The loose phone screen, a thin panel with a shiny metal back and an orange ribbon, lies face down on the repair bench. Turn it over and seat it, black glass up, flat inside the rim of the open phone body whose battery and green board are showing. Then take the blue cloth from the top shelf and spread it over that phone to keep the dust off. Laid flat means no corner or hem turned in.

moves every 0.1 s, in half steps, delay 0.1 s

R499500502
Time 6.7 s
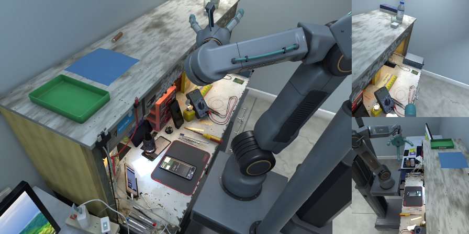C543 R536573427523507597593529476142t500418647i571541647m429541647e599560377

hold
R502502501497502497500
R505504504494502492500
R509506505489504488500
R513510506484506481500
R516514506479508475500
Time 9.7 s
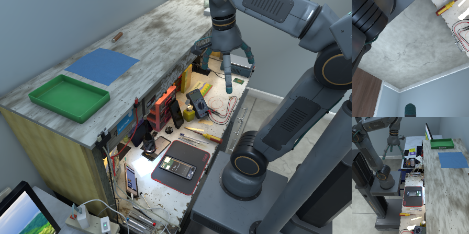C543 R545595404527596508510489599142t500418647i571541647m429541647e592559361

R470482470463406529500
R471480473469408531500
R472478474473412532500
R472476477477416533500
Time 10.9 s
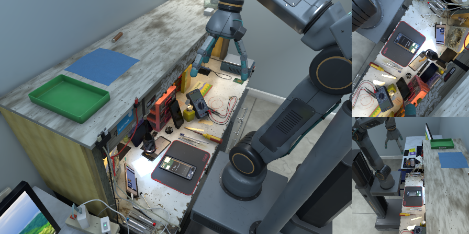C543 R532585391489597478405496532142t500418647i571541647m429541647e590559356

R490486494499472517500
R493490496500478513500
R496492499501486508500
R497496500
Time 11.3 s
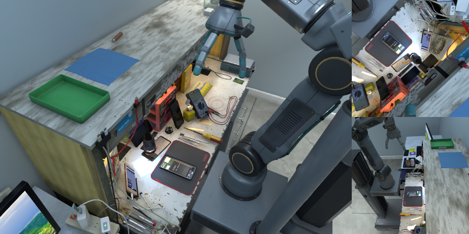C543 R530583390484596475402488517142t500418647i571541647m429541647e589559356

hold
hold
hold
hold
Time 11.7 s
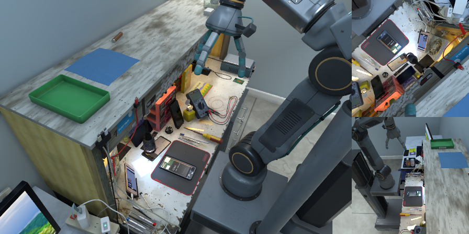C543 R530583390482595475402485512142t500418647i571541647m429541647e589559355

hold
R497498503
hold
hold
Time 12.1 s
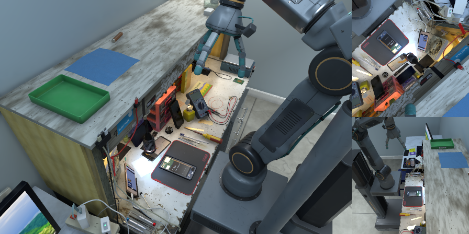C543 R530583390482595475402485512142t500418647i571541647m429541647e589559355

hold
hold
hold
R500504503
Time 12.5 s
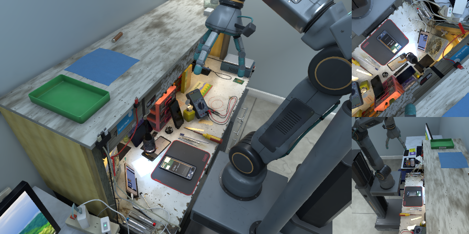C543 R530583390482595475402485512142t500418647i571541647m429541647e589559356

R500512503e500512500
R500520503e500522500
R500530500e500534500
R499538502e500540500
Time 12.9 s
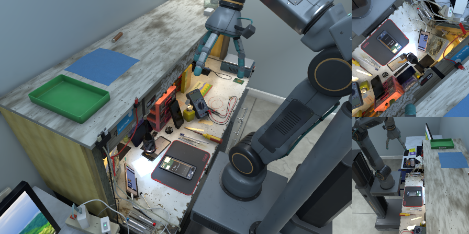C543 R530584390482595475402485512142t500418647i571541647m429541647e589560356

R499546502e500548500
R499556502e501554498
R499564502e503558497
R500568500e504560495
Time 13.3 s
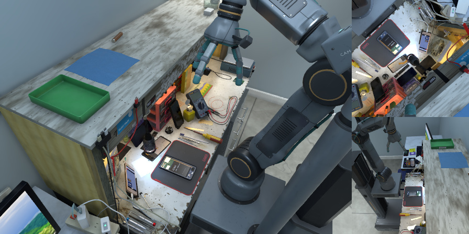C543 R530590390482595475402485512142t500418647i571541647m429541647e589567356

R500564500e503560497
R499562502e501560498
R499558502e500560500
R499558502e500560500
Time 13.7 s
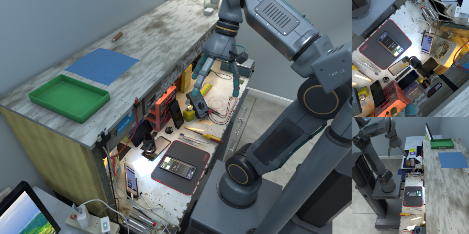C543 R530601390482595475402485512142t500418647i571541647m429541647e589576355

R499558502e500560500
R499560502e500560500
R499560502e500560500
R499558502e500560500
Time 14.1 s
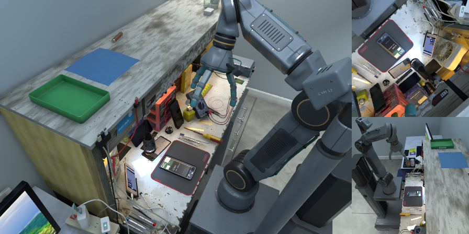C543 R530609390482595475402485512142t500418647i571541647m429541647e589585355

R499560502e500560500
R499558502e500560500
R499560502e501560498
R502558501e501560498
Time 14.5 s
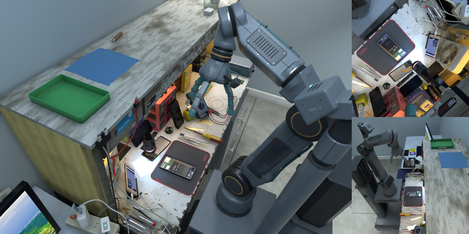C543 R530619390482595475402485512142t500418647i571541647m429541647e589594355

R502558501e500560500
R502560501e500560500
R499558502e500560500
R499558502e500560500
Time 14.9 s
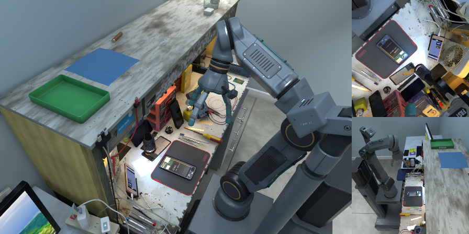C543 R530629390482595475402485512142t500418647i571541647m429541647e589604355

R499560502e500560500
R499560502e500560500
R499558502e500560500
R499558502e500560500
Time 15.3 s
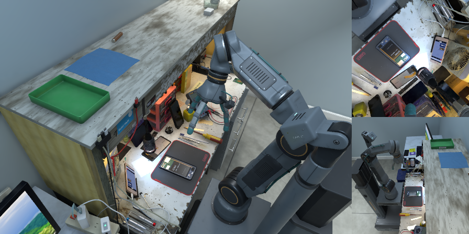C543 R530637390482595475402485512142t500418647i571541647m429541647e589613355

R499556502e500560500
R499558502e500560500
R500560500e500560500
R500560500e501560498
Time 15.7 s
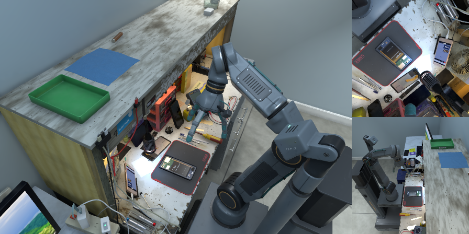C543 R530646390482595475402485512142t500418647i571541647m429541647e589622355

R500560500e501560498
R499558502e500558500
R499556502e500558500
R499558502e500558500
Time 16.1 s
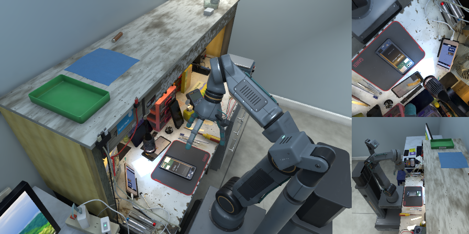C543 R530656390482595475402485512142t500418647i571541647m429541647e590631355

R500558503e500558500
R500556503e500558500
R500556503e500558500
R500556500e500558500
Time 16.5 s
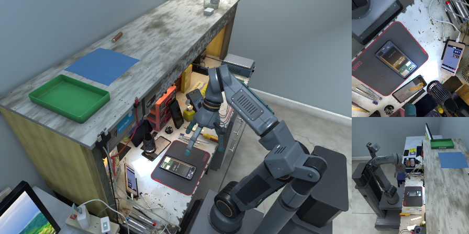C543 R530665390482595475402485512142t500418647i571541647m429541647e589640355

R500558500e500558500
R500554500e500558500
R499550502e497558503
R499540502e496554505
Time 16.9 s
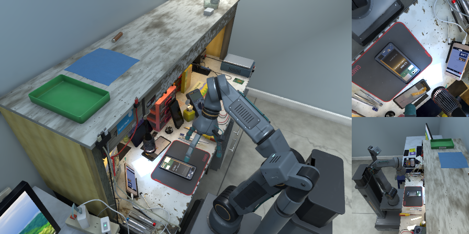C543 R530673390482595475402485512142t500418647i571541647m429541647e589649355

R499532502e496542505
R499522502e499528502
Re500516500
hold
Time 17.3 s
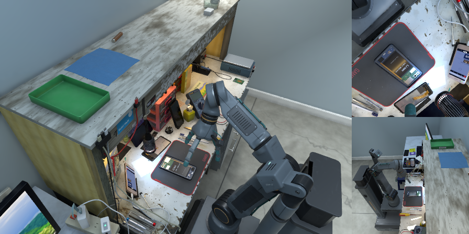C543 R530679390482595475402485512142t500418647i571541647m429541647e589656356

hold
hold
hold
R498506506499500502500t500511500i491495500m509495500
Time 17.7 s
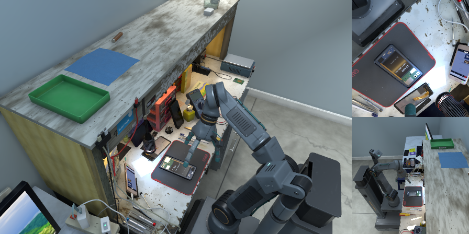C543 R530680390482595475402485512142t500418647i571541647m429541647e589657356

R495512512500500503500t500512500i490494500m510494500
R492524525500500506500t500511500i491495500m509495500
R489536535502500507500t500507499i491495499m509495499
R486548548502498510500t500506500i491495500m509495500
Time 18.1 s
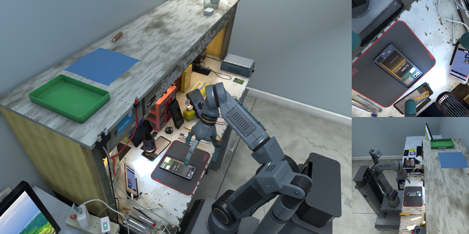C543 R529681392481595475402484512125t500430647i561535647m439535647e588657355

R481556557502498510500t500505500i491495500m509495500
R478560563502500513500t500506500i496498500m504498500
R477564564502500513500t500507500i496498500m504498500
R477564564504500514500t500508500i496498500m504498500
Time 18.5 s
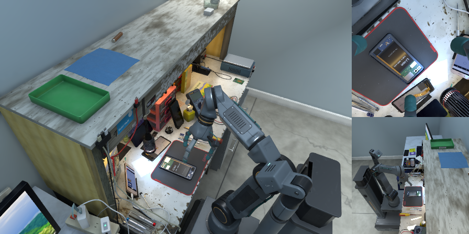C543 R526689399476594475403479511106t500437647i552530647m448530647e585656355

R480564564504500514500t500504501i488493500m512493500
R480564564504500514500t500500499i498499500m502499500
R479564566502500513500t500501500
R477564564502500513500
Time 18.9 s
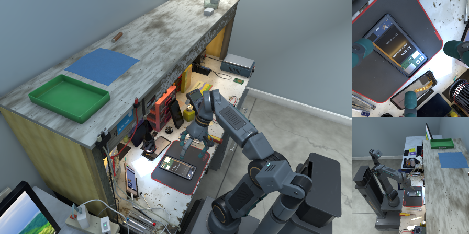C543 R523699409470592477405471510090t500443647i544526647m456526647e582655358

R477564564502500513500
R477564564502500513500t500501500
R476562563504500511500
R468558562502500510500
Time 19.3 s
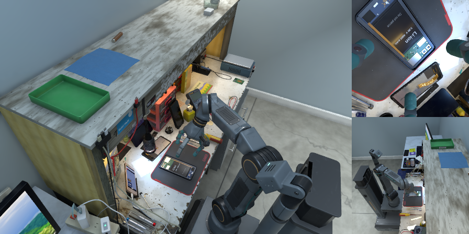C543 R520708418464591477407466510095t500444647i548528647m452528647e577654363

R457552558
R441544555500500500500
R425536552498500496500
R412530549498500493500
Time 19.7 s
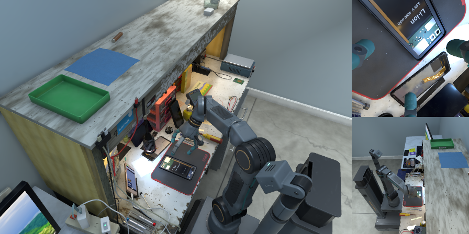C543 R513718428461589478408462509094t500445647i548528647m452528647e573654372

R407526545496500492500
R406522541495502488500
R408520535494502482500
R413518523495502478500
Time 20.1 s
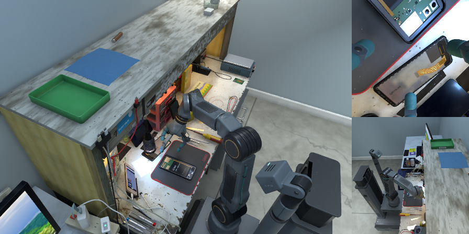C543 R500722435465590476406466510094t500445647i548528647m452528647e564655385

R422516512495500475500
R436512498498500477500
R449508489500500482500
R467504483503500487500
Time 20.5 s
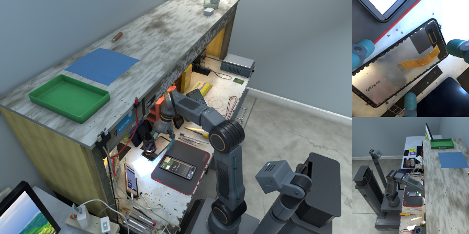C543 R489724438475593474403477511094t500445647i548528647m452528647e553658395

R482502485
R491500489
R497500495
hold
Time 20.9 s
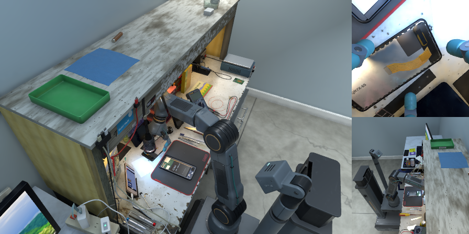C543 R484725436482595475402484511094t500445647i548528647m452528647e550659396

hold
hold
hold
hold
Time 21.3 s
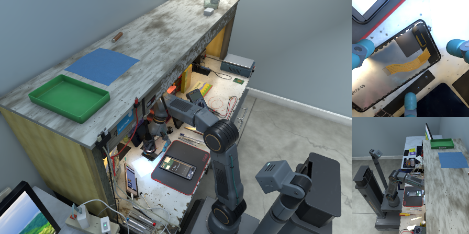C543 R484725436482595475402484511094t500445647i548528647m452528647e550659396

R501498498
hold
hold
R501504498500502500500t500504500i496498500m504498500
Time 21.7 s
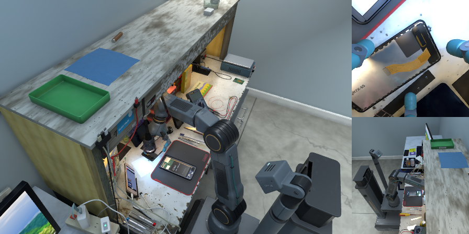C543 R484725435482595475402484511094t500445647i548528647m452528647e550659396

R500508497
R500512497t500504500i496498500m504498500
R501512498t500504500i495497500m505497500
R502512501t500514498i483490497m517490497
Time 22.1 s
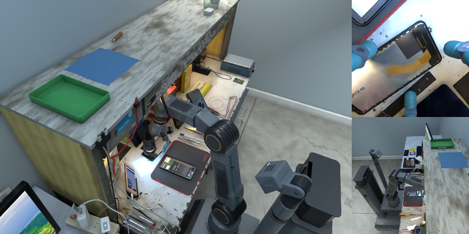C543 R484726435482595475402484511087t500448647i545526647m455526647e550659395

R502512501t500505499i494496499m506496499
R502510501t500497500i504502500m496502500
R500508500
Rm491505501
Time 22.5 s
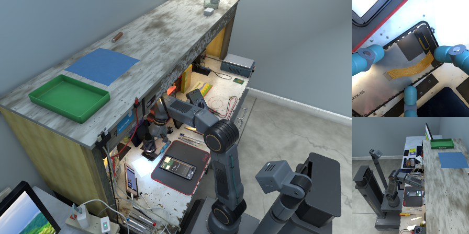C543 R484728435482595475402484512069t500455646i536521646m464521646e550659396

Rm491504501
Rm489505501
Rm488505501
Rm487505501
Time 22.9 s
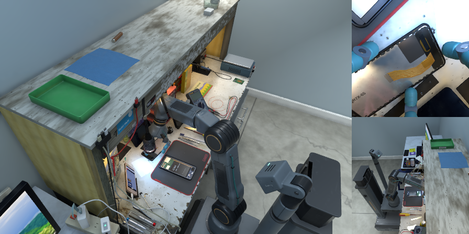C543 R484728435481595475402484512080t500450647i543525646m462523645e550659395

Rm487505501
Rm487505502
Rt500497500i502501500m485506501
R499500502t500495500i504502500m482507501
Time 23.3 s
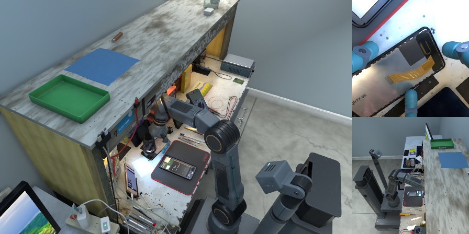C543 R484728435481595475402484512082t500450647i543525646m460525646e550659395

R499494502i504502500m482507500
R497492500m482506500
hold
Rm493501499
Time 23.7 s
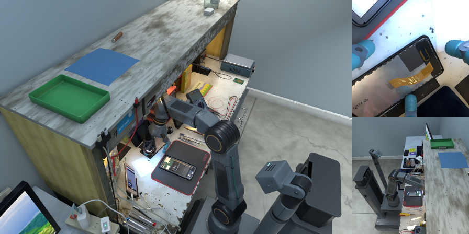C543 R484727435481595476402484511098t500445647i547527646m446531647e550659395

R498500499m506497500
R500504500m511496500
R500508500m511496500
R503508500
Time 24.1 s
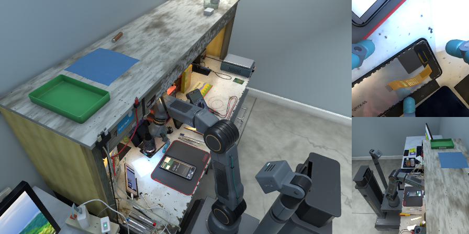C543 R483727435482595475402484512098t500445647i547527646m445530646e550659395

R503506500m504499500
R503504500
R500504500m502498501
hold
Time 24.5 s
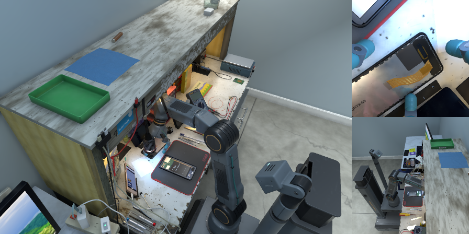C543 R484728435481595475402484512095t500445647i547527646m451529646e550659395

Rm502497501
hold
Rm502497501
Rt500503500i497498500m501498501
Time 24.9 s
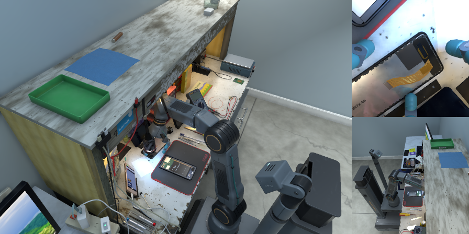C543 R484728435481595476402484512094t500445647i547527646m452529646e550659395

R502504501t500511500i489494500m500499500
R503504503t500511500
R505506504t500511500i490495500
Rt500499500i499500500m504496501
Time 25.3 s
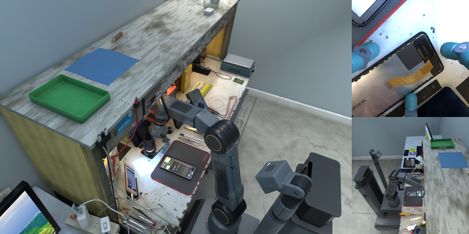C543 R484729435481595476402483512083t500453647i540523647m452529646e550659395

Rt500500499i497498499m508493500
Rt500503499i494496498m512490500
hold
hold
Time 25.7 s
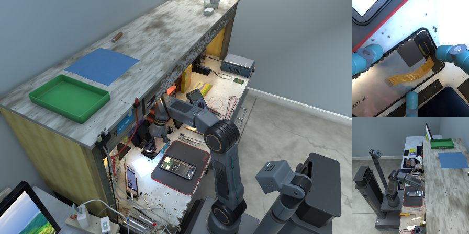C543 R484729436481595476402483511076t500455646i536521646m457528646e550659395

Ri498499500
hold
hold
R500500500
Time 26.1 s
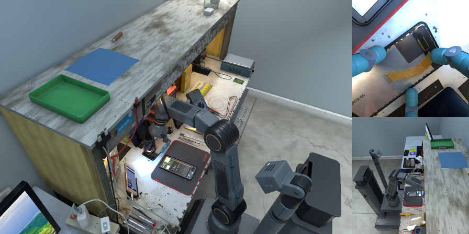C543 R484729436481595475402484511065t500459646i530518645m462524646e550659396

R500498500
R502494501
R503488505
R509484508
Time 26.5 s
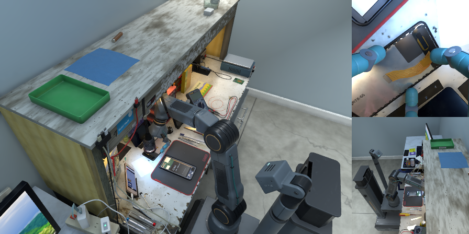C543 R484729436482595475402484512065t500458646i530518645m462524646e550659396

R514482509
R525482505500500503500
R536484501502500504500
R547486490503500505500
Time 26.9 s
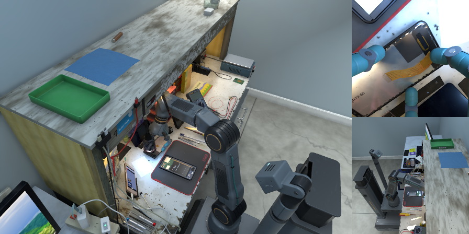C543 R486727437481595475402484512065t500458646i530518645m463523646e551659396

R557488482503498505500
R563488475502496504500
R568488469502492501500
R568486460500488500500
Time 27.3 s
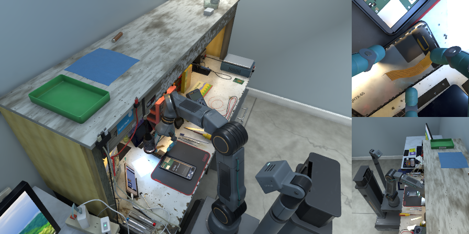C543 R493725435479595476402481511065t500458646i530518645m463523646e558656390

R565486450500486497500
R557488438500484497500
R548490428498484496500
R539494420498484496500
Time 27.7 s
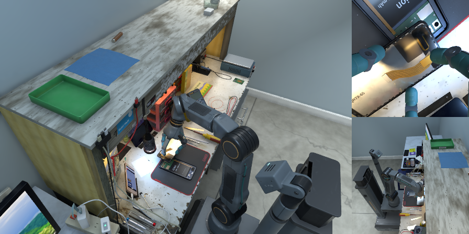C543 R504723428480595475402481504065t500458646i530518645m463523646e565654383

R533498415498486496500
R526500417498488496500
R522500424498488496500
R518500442
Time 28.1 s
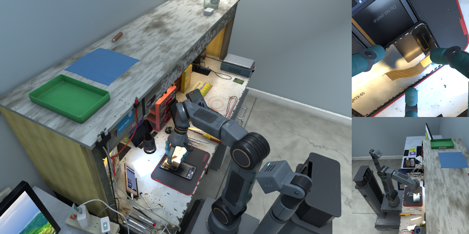C543 R509722415484595473402483497065t500458646i530518645m463523646e571654374

R514498459
R508500478498496499500
R503498490
hold
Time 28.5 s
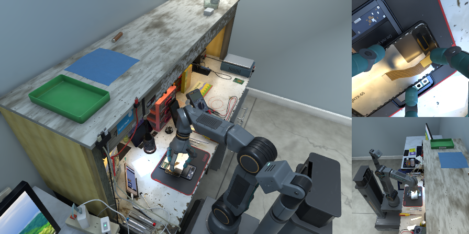C543 R512722407486595472402484493065t500458646i530518645m463523646e575654370

hold
hold
R500504500
R501508498
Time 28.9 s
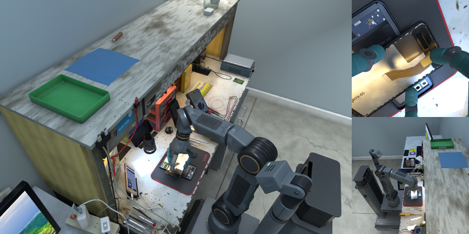C543 R512722407487595472402484493065t500458646i530518645m463523646e575654370

R501514498
R501514498
R500514500
R500510500
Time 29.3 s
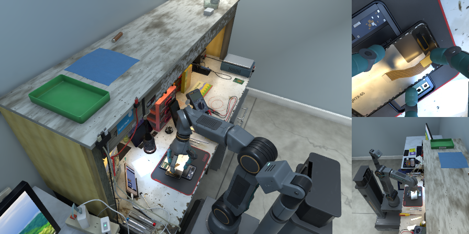C543 R512724407487595472402484493065t500458646i530518645m463523646e576654370

hold
hold
hold
hold
